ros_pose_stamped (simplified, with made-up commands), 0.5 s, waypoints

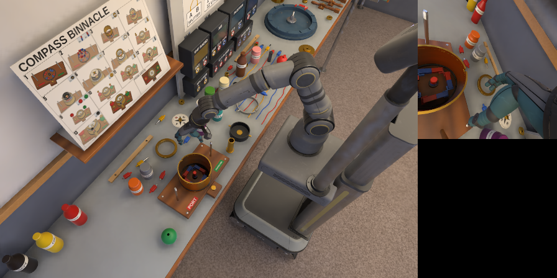R 438 288 134, -17 -11 -98, 84 50 -20, 70, tips 12 -2 104, 20 80 106, 5 81 105. Base. Camera 69 739 1069, 28 -45 -85, -83 -55 1
pose: {position: {x: 0.4378, y: 0.2880, z: 0.1344}, orientation: {x: -0.492, y: -0.865, z: 0.089, w: 0.047}}
gripper: {position: 0.0699}
thumb: {thumb_x: 0.0124, thumb_y: -0.0023, thumb_z: 0.1043}
index: {index_x: 0.0201, index_y: 0.0801, index_z: 0.1057}
middle: {middle_x: 0.0051, middle_y: 0.0805, middle_z: 0.1053}
base: {forward: 0.0000, left: 0.0000, turn_left: 0.000}

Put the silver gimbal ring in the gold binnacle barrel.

pose: {position: {x: 0.4497, y: 0.1591, z: 0.1311}, orientation: {x: -0.406, y: -0.911, z: 0.061, w: 0.024}}
gripper: {position: 0.0701}
thumb: {thumb_x: 0.0126, thumb_y: -0.0027, thumb_z: 0.1041}
index: {index_x: 0.0201, index_y: 0.0803, index_z: 0.1056}
middle: {middle_x: 0.0050, middle_y: 0.0807, middle_z: 0.1053}
base: {forward: 0.0001, left: 0.0000, turn_left: 0.000}
